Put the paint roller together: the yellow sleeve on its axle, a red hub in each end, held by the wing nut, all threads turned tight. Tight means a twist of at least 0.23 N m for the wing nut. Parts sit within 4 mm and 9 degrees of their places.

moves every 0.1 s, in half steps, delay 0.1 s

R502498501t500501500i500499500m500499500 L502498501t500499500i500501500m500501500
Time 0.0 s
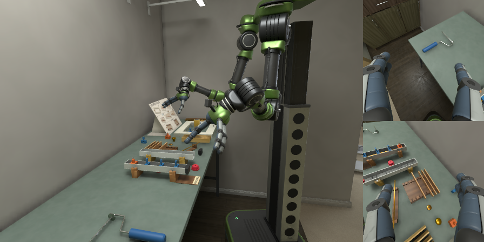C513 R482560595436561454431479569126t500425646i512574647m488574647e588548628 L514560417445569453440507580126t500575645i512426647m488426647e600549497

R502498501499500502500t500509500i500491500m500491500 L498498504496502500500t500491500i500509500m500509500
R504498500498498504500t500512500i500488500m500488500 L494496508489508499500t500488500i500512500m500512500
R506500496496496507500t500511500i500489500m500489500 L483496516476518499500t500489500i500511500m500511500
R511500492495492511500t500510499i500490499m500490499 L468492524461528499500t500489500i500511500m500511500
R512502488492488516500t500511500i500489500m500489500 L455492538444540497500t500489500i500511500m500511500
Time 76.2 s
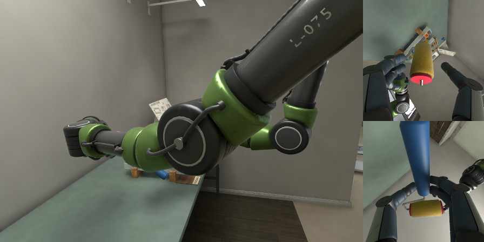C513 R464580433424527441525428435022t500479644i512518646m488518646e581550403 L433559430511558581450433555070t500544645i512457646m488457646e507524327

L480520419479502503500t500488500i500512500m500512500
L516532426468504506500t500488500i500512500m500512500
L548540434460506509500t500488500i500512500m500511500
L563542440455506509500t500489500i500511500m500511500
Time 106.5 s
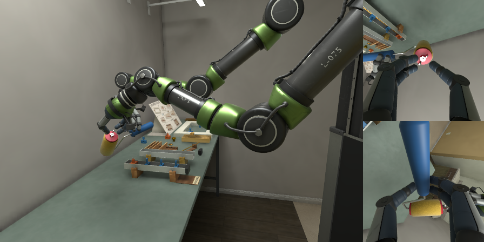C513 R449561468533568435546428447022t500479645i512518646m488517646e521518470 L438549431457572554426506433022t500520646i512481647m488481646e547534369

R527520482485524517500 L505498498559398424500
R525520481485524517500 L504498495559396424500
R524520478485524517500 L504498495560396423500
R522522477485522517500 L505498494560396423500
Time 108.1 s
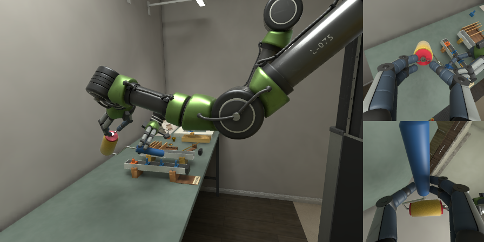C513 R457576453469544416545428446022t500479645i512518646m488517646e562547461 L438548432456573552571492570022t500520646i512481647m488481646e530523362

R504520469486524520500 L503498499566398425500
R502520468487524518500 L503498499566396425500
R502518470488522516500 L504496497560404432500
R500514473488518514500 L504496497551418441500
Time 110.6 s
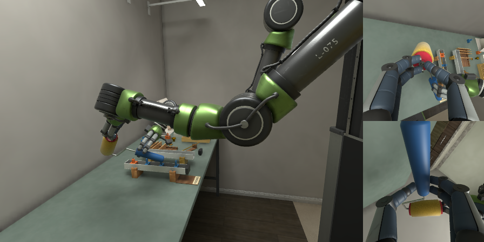C513 R457577451462540416544429446022t500479645i512518646m488517646e567548458 L436553436455572553552474581002t500509643i512488646m488493644e533526362

R499476524512478486500 L504496495437604574500t500478488m500515493
R499476524512478484500 L504496495437604574500t500479488
R497476523514476485500 L504496495437604574500i500522489
R496474522514476485500 L503496495435602573500
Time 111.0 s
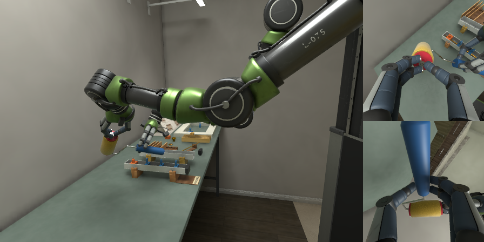C513 R457574456477549416544428446022t500479645i512518646m488517646e558545462 L436553435455572554588527538002t500510643i512488646m488493644e526517367

R494474522514478485500 L503496495435602573500
R492474521514478485500 L503496495437602574500t500480489i500522490m500514493
R492474521514478485500 L504496495437602574500
R490472520513478486500 L503498495436602576500
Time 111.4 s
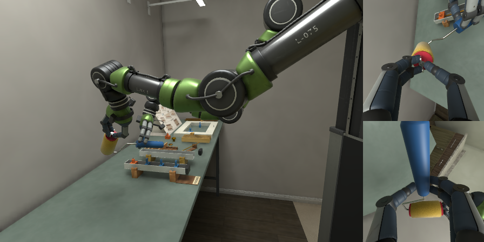C513 R456570460492556418545428446022t500479645i512518646m488517646e549540466 L436553435456572554572564473002t500509643i512488646m488493644e526514372

R489472517512478486500 L502498496436602576500
R488472516512478484500 L502498496436602576500t500481490
R486474515514478485500 L504498497436602576500
R484474514514478485500 L504498497436602576500
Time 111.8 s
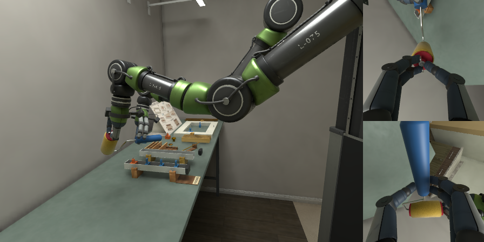C513 R454566464509563423545428447022t500479645i512518646m488517646e536532469 L436552435457572554503562421002t500510643i512488646m488493644e534521375

R485474513514478485500 L504498497435602577500t500481491
R483472512514478485500 L504498497437602578500
R483472512514478485500 L504498500437602578500
R481472511512478484500 L504498500438602576500t500481491i500520491m500512494
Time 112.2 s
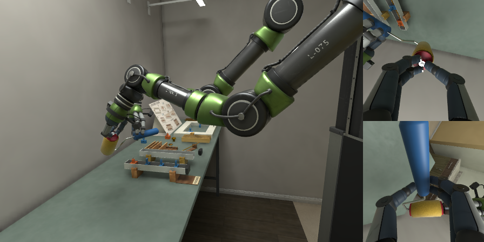C513 R452563466522566429545428447022t500479645i512518646m488517646e529526470 L435552435457573554445526421002t500510644i512488646m488493644e541527373

R482474509512480486500 L503498499441600576500t500487494i500514494m500508496
R483478507511482487500 L503498499449588568500t500496498i500505498m500503499
R487482505510486489500 L503498499459570556500t500501500i500499500m500499500
L502496496475544537500t500502500i500498500m500498500
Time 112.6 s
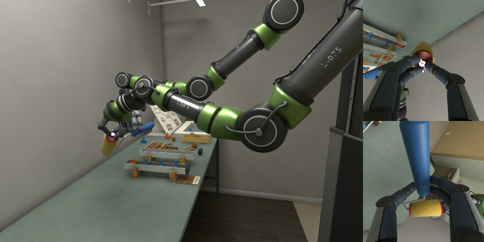C513 R449560468536568437545428447022t500479645i512518646m488517646e520517470 L436553435458573553411475463003t500511644i512488646m488493644e548534368

R498492499504494497500 Lt500502500i500497500m500496500
L502498496496510509500t500503500i500496500m500495501
R503496499 L504498497t500506501i500496500m500490502
Li500496500m500489502
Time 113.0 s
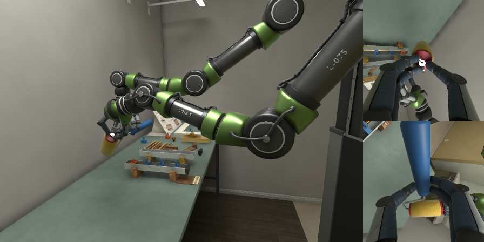C513 R447558469541569440545428447022t500479645i512518646m488517646e517513470 L435552435456573553411458484011t500514644i512483646m488490645e550536365

Rt500531484i500475489m500474488 Lt500504501m500493501
Li500497500
Lt500502500i500499500
Lt500501500
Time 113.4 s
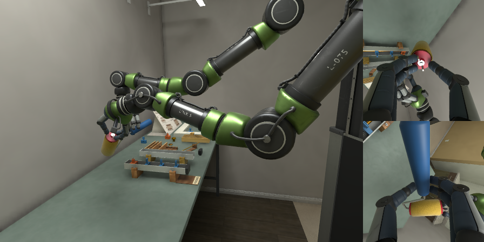C513 R447558469541569441545428447022t500479644i512518646m488517646e516513470 L435552435456572553411457485021t500519645i512480646m488481646e550537365

R504496497 Li500501500
R505494498
hold
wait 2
L509490491
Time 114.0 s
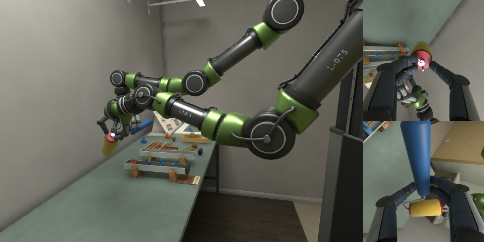C513 R448558469541569441545428447022t500479644i512518646m488517646e517513470 L435552435456572553411457485022t500520645i512480646m488481646e550537365

L514482485
L520476478
R504498497497502501500 L520478477504500495500
R506500496496504503500 L515484483513486486500
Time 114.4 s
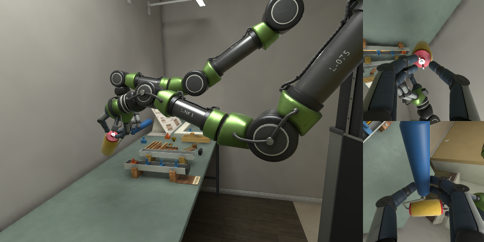C513 R448558469541569440545428447022t500479644i512518646m488518646e517513470 L438550433457572554411458484022t500520645i512480646m488481646e551538364

R512506495495508506500 L510492489523466471500
R517510493493512510500 L505496494536440453500
R520514490489516513500 L504496497547420441500
R524516487488520514500 L502496496554406431500
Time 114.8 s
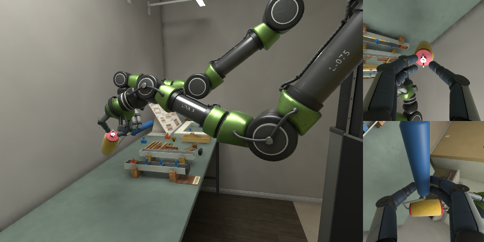C513 R449560468536569437545428447022t500479644i512518646m488518646e519516470 L439549431458572555410477462022t500520645i512480646m488481646e551537365

R525518486488520516500 L503498495558400428500
R523518485488520516500 L503496495558398426500
R521518484488520516500 L503498495557400425500
R520518481488520516500 L504498495558400424500
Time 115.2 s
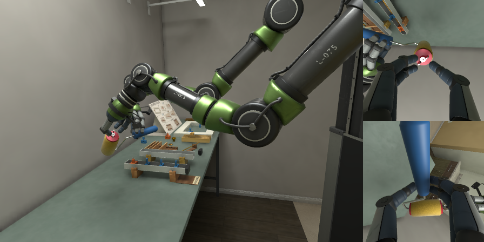C513 R452563466522567429545428447022t500479644i512518646m488518646e528525470 L439549432457571556445528421022t500520645i512480646m488481646e544531370

R520518481488520516500 L504498495558400424500
R520518483488520516500 L504498495558400424500
R518518482486520515500 L504498495558400424500
R517520479486520515500 L505498498558402422500
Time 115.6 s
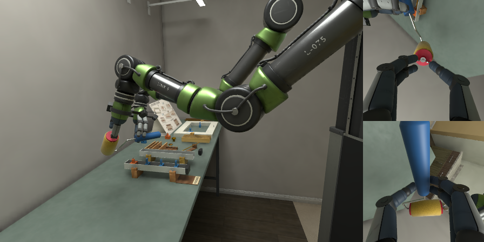C513 R454566463508563423545429446022t500479644i512518646m488518646e537533469 L439549432456571555511565425022t500520645i512480646m488481646e535523373

R517520479488520516500 L504498495558402422500
R515518478488520516500 L504496495558402422500
R515518478488520514500 L504496495559402424500
R513518478488520516500 L505496498559402424500
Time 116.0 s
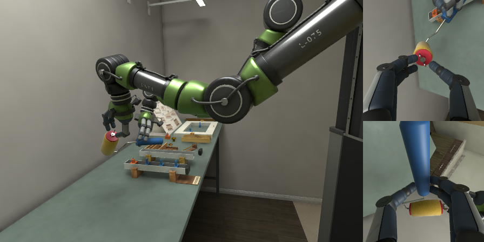C513 R456570460492557418545429446022t500479644i512518646m488518646e548540466 L439549432457572554576562479022t500520645i512480646m488481646e527517370

R513520478488520516500 L505498498560400423500
R511518477488520516500 L505498498560400423500
R510518476488520516500 L505496498560402423500
R509518473488520516500 L503496499562402424500
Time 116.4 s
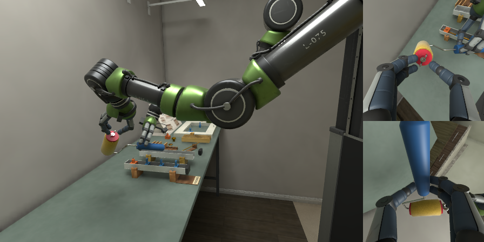C513 R457573456479550416545429446022t500479644i512518646m488518646e557545463 L439549432456572554588522542022t500520645i512480646m488481646e528520364

R508518475488520516500 L503498499562402424500
R506518474488520516500 L504498497561400425500
R506518474488522516500 L504496497561400425500
R506518474488520516500 L505496498561400425500
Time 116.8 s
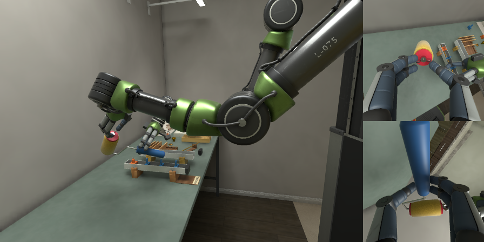C513 R457576453467543416545429446022t500479644i512518646m488518646e564547460 L439549432457573554557476579022t500520645i512480646m488481646e533526361

R504516473488520516500 L504496497561400425500
R502516472488520516500 L504498497561400425500
R500516473488520514500 L502498496560402427500
R501514476489518513500 L503496499555414438500
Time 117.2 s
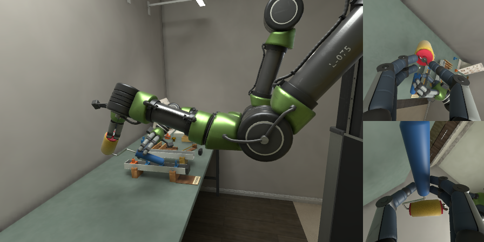C513 R457579449454534418545429445022t500479644i512518646m488518646e572550456 L439549432458573553491438578022t500520645i512480646m488481646e543534358

R501510480492514512500 L503494499544430450500
R502504487494510508500 L503494499530456470500
R502502492 L503494499516476486500
hold
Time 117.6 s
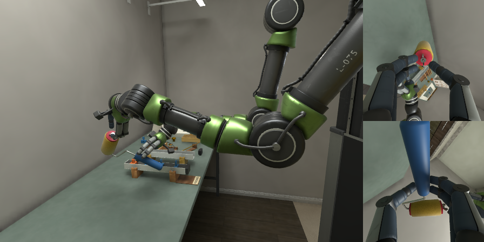C513 R457581446446528420545429445022t500479644i512518646m488518646e577551454 L439549432458572555449431552022t500520645i512480646m488481646e549538359

L503498499
hold
R503498499502500501500
hold
hold
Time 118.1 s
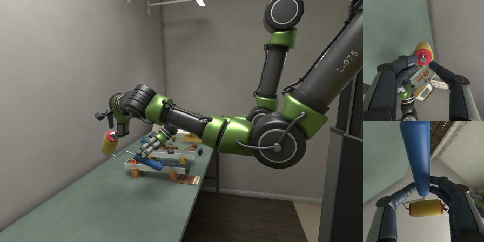C513 R457581446446528421545430445022t500479644i512518646m488518646e578551454 L439548432457572555447431549022t500520645i512480646m488481646e550539359

hold
hold
hold
R501498498
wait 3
L498502504
L496508509
L491514513
L491518513t500496500i500504500m500503500
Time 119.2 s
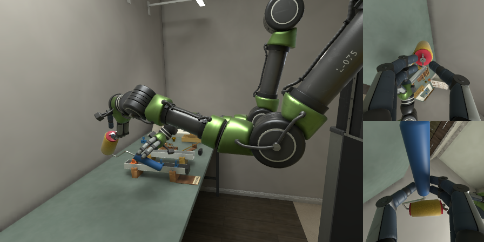C513 R457581446446528421545430445022t500479644i512518646m488518646e577551454 L438549432457572555447431549022t500520645i512480646m488481646e549538359

L494518513m500504500
L495512511499502502500t500496500i500504500
R504494502501496498500 L497506505489518513500t500496500i500504500m500504500
R505490509504492495500 L501502503478536527500t500496500i500504500m500504500
